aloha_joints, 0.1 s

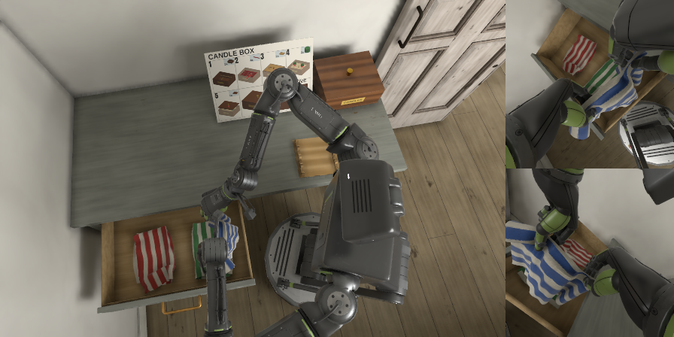R joints 115 22 -115 116 61 -46 77, 447 38 966, 6 8 -99, 81 57 10, 2, tips 16 42 123, 23 59 125, 7 58 125, -10 43 56, -22 42 51. L joints 87 47 -81 119 82 -94 82, 394 150 944, -43 -12 -90, -88 -16 44, 0, tips 16 -43 122, 24 -58 125, 6 -56 124, -10 -43 56, -22 -42 51. Torso joints 378. Base. Camera 241 251 2052, 11 -35 -93, -97 -25 -2
[1.527, 0.828, -1.413, 2.075, 1.424, -1.632, 1.428, 0.00, 0.016, -0.043, 0.122, 0.024, -0.058, 0.125, 0.006, -0.056, 0.124, -0.010, -0.043, 0.056, -0.022, -0.042, 0.051, 2.014, 0.385, -2.001, 2.020, 1.072, -0.797, 1.338, 0.02, 0.016, 0.042, 0.123, 0.023, 0.059, 0.125, 0.007, 0.058, 0.125, -0.010, 0.043, 0.056, -0.022, 0.042, 0.051, 0.378, 0.000, 0.000, 0.000]

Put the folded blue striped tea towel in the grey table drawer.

[1.471, 0.832, -1.445, 2.084, 1.355, -1.587, 1.436, 0.00, 0.019, -0.065, 0.112, 0.021, -0.045, 0.120, 0.005, -0.046, 0.119, -0.010, -0.043, 0.056, -0.021, -0.041, 0.052, 1.947, 0.376, -2.029, 2.025, 0.956, -0.796, 1.404, 0.00, 0.018, 0.065, 0.112, 0.021, 0.047, 0.120, 0.006, 0.046, 0.119, -0.010, 0.043, 0.056, -0.022, 0.042, 0.051, 0.381, 0.000, 0.000, 0.000]
